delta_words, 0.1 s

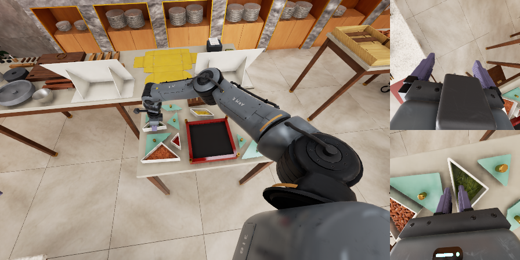R -243 743 476, -20 98 -3, -16 0 99, 20. L -647 492 29, -44 87 24, 48 0 88, 94. Base. Head -61 58. Camera 776, 0 85 52, 100 0 0

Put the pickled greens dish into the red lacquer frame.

R down 4 away 1 tipaway 0 close 20 L right 0 B500500500
